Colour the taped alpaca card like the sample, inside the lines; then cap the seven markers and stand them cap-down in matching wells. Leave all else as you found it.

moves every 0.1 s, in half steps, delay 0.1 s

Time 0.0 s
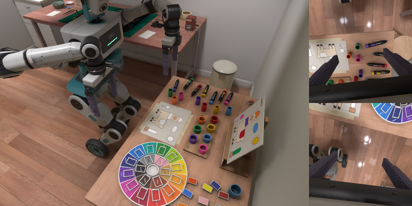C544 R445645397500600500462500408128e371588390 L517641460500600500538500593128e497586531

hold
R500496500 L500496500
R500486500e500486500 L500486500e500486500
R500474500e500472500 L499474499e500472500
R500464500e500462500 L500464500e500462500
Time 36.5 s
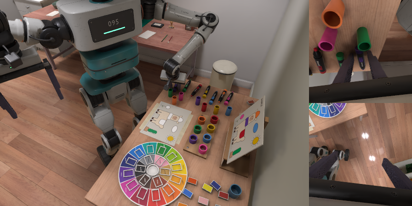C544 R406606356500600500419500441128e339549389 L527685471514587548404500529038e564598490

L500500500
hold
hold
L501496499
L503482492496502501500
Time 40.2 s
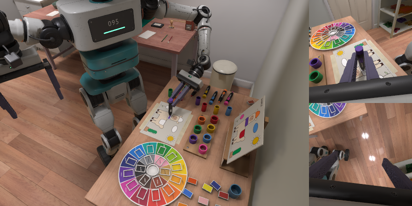C544 R406606356500600500419500441128e339549389 L516666417436549441432499573019e562601525

L507504519
L497504514
L489504500
L485504487
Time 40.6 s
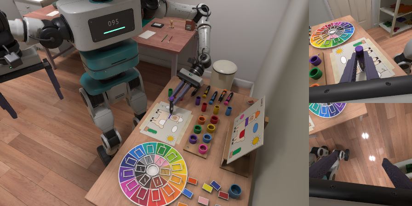C544 R406606356500600500419500441128e339549389 L517666420437550441432500573019e562600527

L486504480
L489504480
L491504481
L491504484
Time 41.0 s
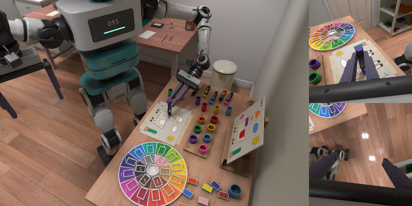C544 R406606356500600500419500441128e339549389 L514666416436550441432499573019e563601524

L491504484
L493504481
L505504485
L516504491
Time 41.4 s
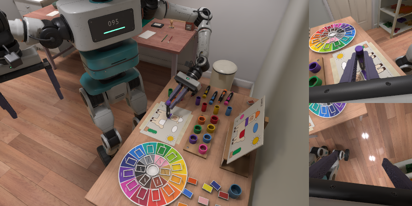C544 R406606356500600500419500441128e339549389 L513666412436550441432499573019e563603521

L518504505
L515504519
L511504526
L509504524
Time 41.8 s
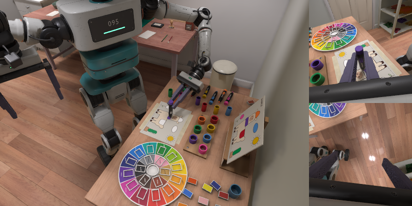C544 R406606356500600500419500441128e339549389 L516666414436549441432499573019e563603522

L511504520
L511504520
L511504520
L508504520
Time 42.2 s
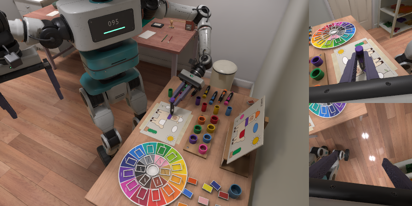C544 R406606356500600500419500441128e339549389 L518666418436549441432499573019e562601526

L497504517
L484504512
L482504498
L486504485
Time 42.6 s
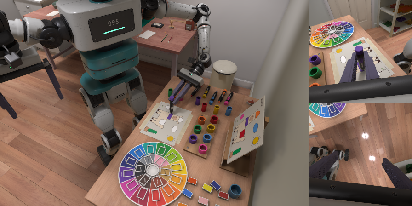C544 R406606356500600500419500441128e339549389 L517666421437550441432500573019e562600528

L489498477
L494492479
L507480490504498493500
L521472508512496486500
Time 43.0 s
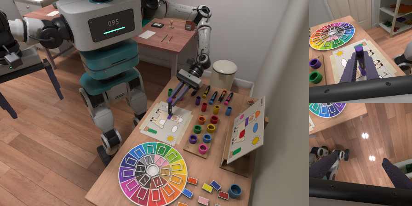C544 R406606356500600500419500441128e339549389 L515665416437551442432499573019e562601525

L536470527523494475500
L548474543535492467500
L552484555545488460500
L549496567549486456500
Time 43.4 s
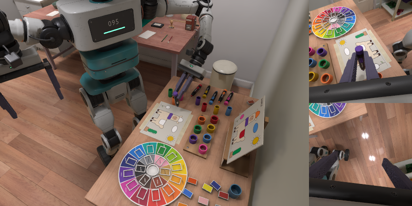C544 R406606356500600500419500441128e339549389 L524659423453574452428499569019e563591528

L540510575551484455500e508474479
L533520582554484458500e511482456
L523530586554486461500e513490441
L511540588553486463500
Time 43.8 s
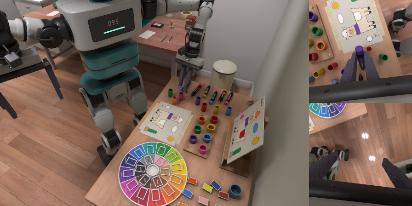C544 R406606356500600500419500441128e339549389 L532661440485597481420499560019e565585525

L503546591552488465500
L496550589549490468500
L490554586543490473500
L485556583540490479500
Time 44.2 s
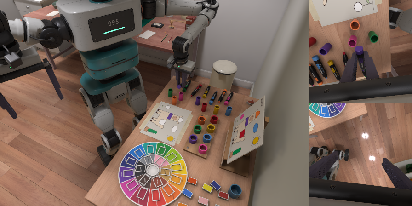C544 R406606356500600500419500441128e339549389 L532671459511598518415500552019e567587509

L481554573535490481500
L480550560529492484500
L486540541519496491500e490526460
L492526524510498496500e494514479
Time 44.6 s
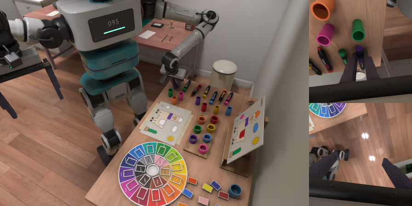C544 R406606356500600500419500441128e339549389 L529683474522588542411500546019e565597495

L495512510
L497504503
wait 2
L500500500500500500519
hold
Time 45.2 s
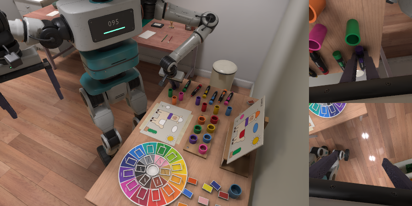C544 R406606356500600500419500441128e339549389 L528686476522587545411500546019e564599493

hold
hold
hold
hold
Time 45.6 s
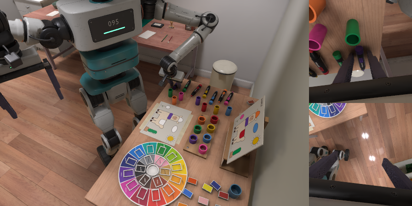C544 R406606356500600500419500441128e339549389 L528686476522587545411500546038e564599493

L503492500497494497500
L507476499492486494500
L513468496480470491500
L523470495469448488500
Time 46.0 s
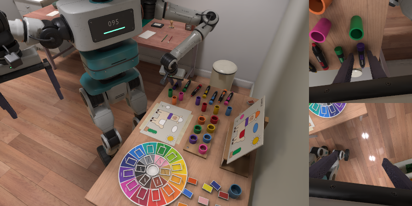C544 R406606356500600500419500441128e339549389 L529682476522588542408504538038e565597495

L528476495464432485500
L530482494462426486500
L530488491464424490500
L530492491466424493500
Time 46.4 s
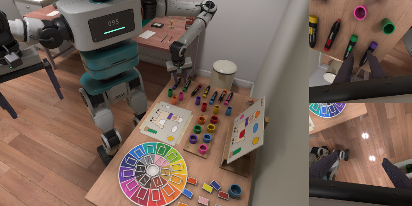C544 R406606356500600500419500441128e339549389 L535677475513596525403518484038e566592515

L530496494469422499500
L530496494470422503500
L530496494473420506500
L530498494474420511500
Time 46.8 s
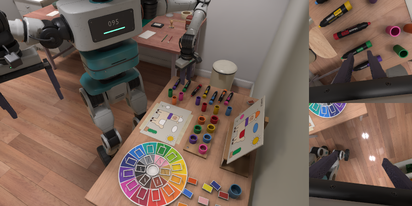C544 R406606356500600500419500441128e339549389 L542676473503600507431507428038e561588535

L531500492477420516500
L530500491480420519500
L529500492484422524500
L530502494486422526500
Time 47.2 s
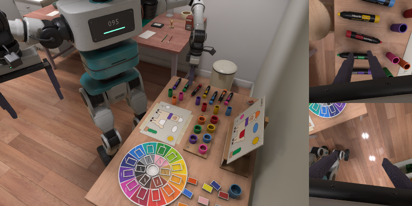C544 R406606356500600500419500441128e339549389 L548676471492599488486487402038e554584549

L530502494488422531500
L529502492490424534500
L530502494493428537500
Re500498500 L530504494496430539500e496506507
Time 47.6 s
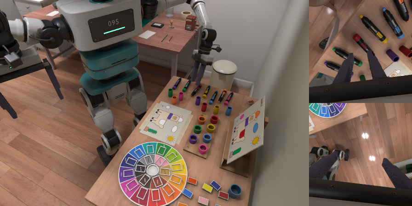C544 R406606356500600500419500441128e339549389 L556676470478593470554486417038e550582555

L524502494499442537500
L517500495499458528500
L509502497501476516500
L504502499500490506500
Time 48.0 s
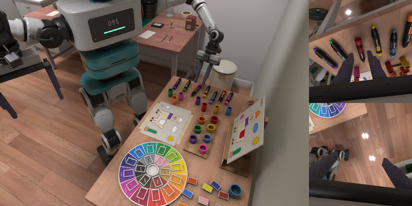C544 R406606356500600500419500441128e339549389 L560677469471587460579499439038e550583555

hold
hold
hold
L499514501
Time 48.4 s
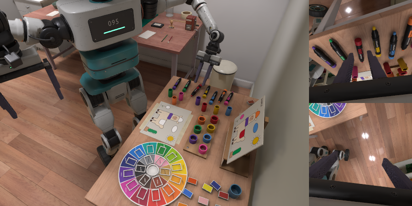C544 R406606356500600500419500441128e339549389 L560677469470586460581500441038e550583555

L499528501
L499534501
L500532500
L500524500
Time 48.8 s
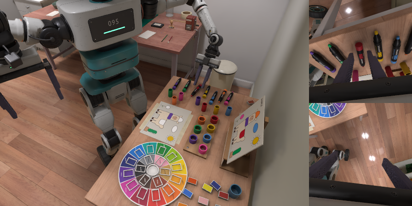C544 R406606356500600500419500441128e339549389 L560683469470586460581500441038e551583553

L500514500500498500462
L500506500
hold
hold
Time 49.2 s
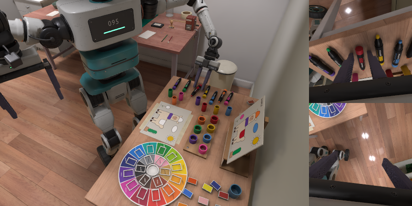C544 R406606356500600500419500441128e339549389 L560686469471586459581500442030e552584551

hold
hold
L499496499500502500500
L499480496499506499500
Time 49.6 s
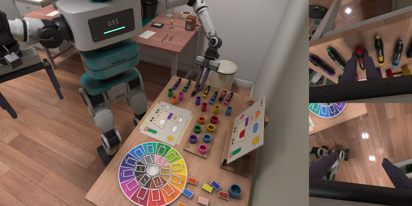C544 R406606356500600500419500441128e339549389 L560685469471587459581500441019e552584551

L495458489496514496500
L485444470483532488500
L477440453472552482500
L471448440468564478500
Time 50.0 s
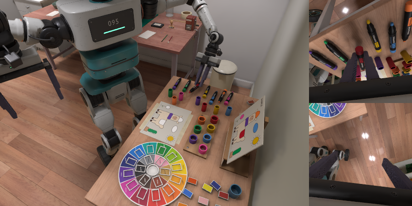C544 R406606356500600500419500441128e339549389 L557674463468584457564486424019e551583553

L465458434464568476500
L462468434461568473500
L462472434460566472500
L458476435457566472500
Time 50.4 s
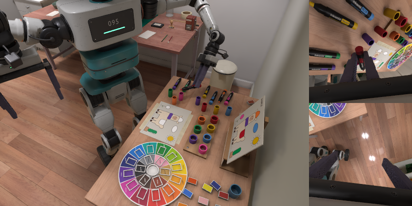C544 R406606356500600500419500441128e339549389 L550667450462580453520458412019e554584548

L455478435456566470500
L452478435454564469500
L450480438454562469500
L449482440453560467500e520504460
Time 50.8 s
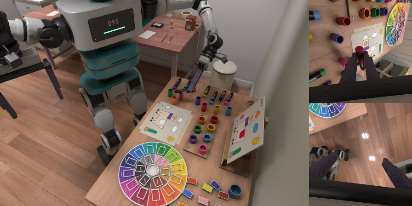C544 R406606356500600500419500441128e339549389 L540662435455573449467433434019e559586541

L448484442453560467500
L445484445450558467500
L442488447449558466500
L442490450447556464500
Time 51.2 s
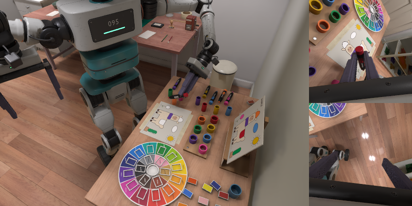C544 R406606356500600500419500441128e339549389 L526659421447565445426433492019e563589529

L442492453445554464500
L442496456445552464500
L442502459445552464500
L445510462443550463500
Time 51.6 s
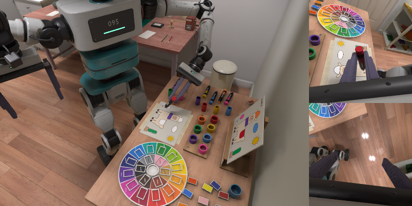C544 R406606356500600500419500441128e339549389 L515658412442557443419459541019e565593522

L449516466446544466500
L461522476460532475500
L476526487474518484500
L492516494487508493500
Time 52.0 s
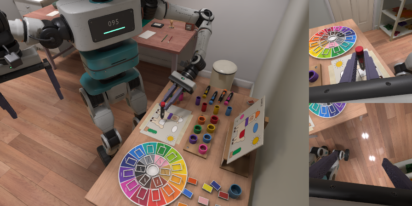C544 R406606356500600500419500441128e339549389 L505663406437550441431498573019e564604514

L497504500
hold
L500500500500500500500
hold
hold
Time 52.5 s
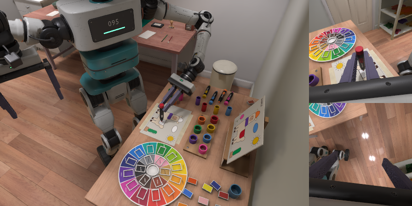C544 R406606356500600500419500441128e339549389 L504663405436550441432500573019e564604514

L501506499
L501514499
L501514499
L503510503
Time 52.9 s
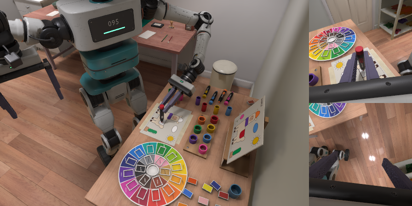C544 R406606356500600500419500441128e339549389 L505665405436550441432500573019e563605514

L507506513
L509504522501500499500
L497504514
L482504498
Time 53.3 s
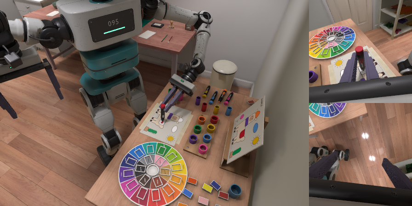C544 R406606356500600500419500441128e339549389 L506666408437550441432500573019e563605516

L482504487
L492504480
L509504480
L522504488
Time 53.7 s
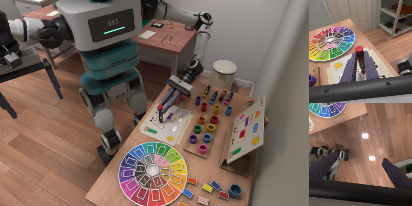C544 R406606356500600500419500441128e339549389 L503666405436550442432499574019e563606513

L517504506
L511504523
L509504527
L509504522
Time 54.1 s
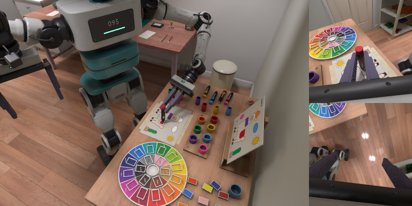C544 R406606356500600500419500441128e339549389 L506666406437550441432500573019e563606515

L494504514
L477504508e503492494
L473504498
L476504489
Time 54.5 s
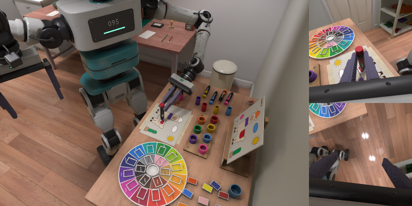C544 R406606356500600500419500441128e339549389 L504666409437550441432500573019e563605517

L485504481
L494504476
L508504476
L520504481
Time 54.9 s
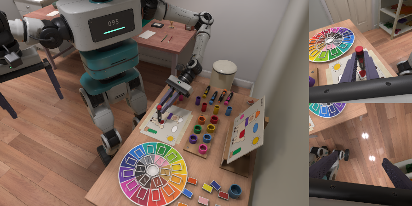C544 R406606356500600500419500441128e339549389 L502666404436550442432499574019e563605512

L524504488
L521504496
L515504510
L515504525
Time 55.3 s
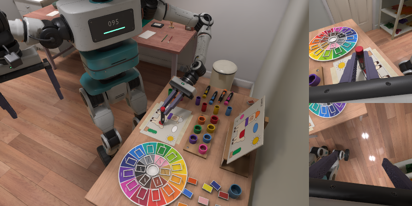C544 R406606356500600500419500441128e339549389 L506666403436550441432499573019e563606511

L515504530
L515504530
L504504521
L491504514
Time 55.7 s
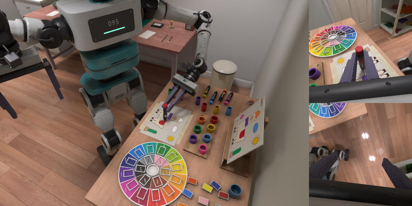C544 R406606356500600500419500441128e339549389 L509666408437550441432500573019e563605517

L481504512
L474504511
L476504503
L480504494
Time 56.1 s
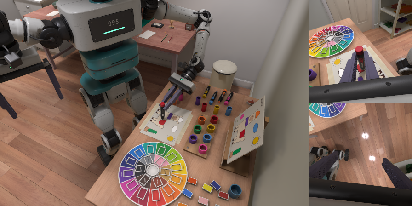C544 R406606356500600500419500441128e339549389 L505666410437550441432500573019e563604518

L485498481
L491492476
L503480489504498496500
L515472513510496488500
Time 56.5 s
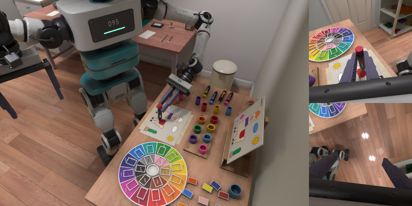C544 R406606356500600500419500441128e339549389 L502664406437551442432499573019e563605514

L530466535520494478500
L542466551531492471500e511418517
L555474558536490466500
L560482564539490463500
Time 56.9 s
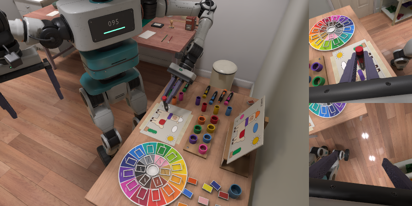C544 R406606356500600500419500441128e339549389 L510657415451571449428500569019e566591517

L563494567544488462500
L566504567546486462500
L567512569546488465500
L569520570546488465500e504476461
